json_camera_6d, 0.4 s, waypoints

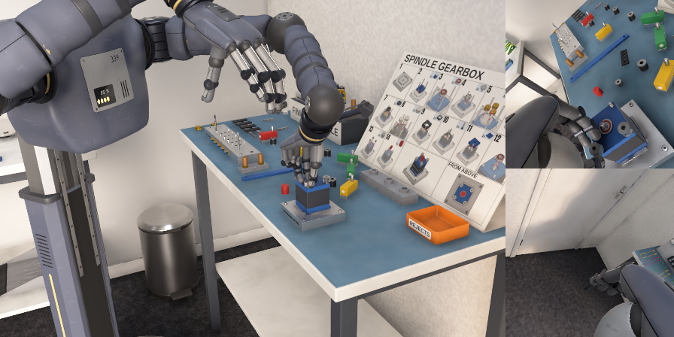R -15 -100 748, 5 92 38, 87 15 -47, 96, tips 15 -12 123, 21 106 124, 4 106 125, -13 107 122, -28 104 102. L 120 23 1152, 5 92 39, 35 35 -87, 17, tips 15 -31 124, 24 -63 125, 6 -63 126, -10 -40 66, -21 -39 60. Base. Camera 575, -5 -92 -38
{"right": {"position": [-0.015, -0.100, 0.748], "rotation": [0.490, -0.358, 0.795, 0.870, 0.145, -0.471], "gripper": 0.096, "thumb": [0.015, -0.012, 0.123], "index": [0.021, 0.106, 0.124], "middle": [0.004, 0.106, 0.125], "ring": [-0.013, 0.107, 0.122], "little": [-0.028, 0.104, 0.102]}, "left": {"position": [0.120, 0.023, 1.152], "rotation": [0.935, -0.175, 0.308, 0.352, 0.347, -0.869], "gripper": 0.017, "thumb": [0.015, -0.031, 0.124], "index": [0.024, -0.063, 0.125], "middle": [0.006, -0.063, 0.126], "ring": [-0.010, -0.040, 0.066], "little": [-0.021, -0.039, 0.060]}, "base": [0.000, 0.000, 0.000]}

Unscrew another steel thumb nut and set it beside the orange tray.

{"right": {"position": [-0.015, -0.100, 0.748], "rotation": [0.490, -0.358, 0.795, 0.870, 0.145, -0.471], "gripper": 0.096, "thumb": [0.015, -0.012, 0.123], "index": [0.021, 0.106, 0.124], "middle": [0.004, 0.106, 0.125], "ring": [-0.013, 0.107, 0.122], "little": [-0.028, 0.104, 0.102]}, "left": {"position": [0.120, 0.023, 1.152], "rotation": [0.894, -0.212, 0.395, 0.445, 0.325, -0.834], "gripper": 0.008, "thumb": [0.015, -0.034, 0.124], "index": [0.024, -0.057, 0.125], "middle": [0.006, -0.057, 0.125], "ring": [-0.010, -0.040, 0.066], "little": [-0.021, -0.039, 0.059]}, "base": [0.000, 0.000, 0.000]}
